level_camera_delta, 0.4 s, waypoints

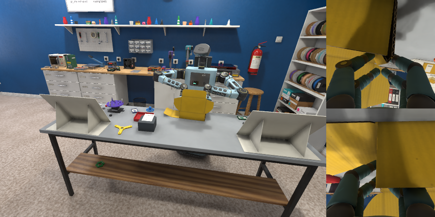R 169 596 1259, -15 77 -62, 97 0 -24, 0, tips 19 -6 130, 19 6 130, -19 7 130, -19 -5 130. L 377 559 1217, -19 59 -79, 98 14 -13, 17, tips 18 15 130, 19 -18 131, -19 -8 128, -19 9 128. Base. Camera 637, 1 42 91, 100 -2 0

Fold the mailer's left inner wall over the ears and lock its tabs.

R499508499502500500500t500519489i499470478m499469479r499531479 L500506499495500501501t500501500i500499499m500497501r500503501
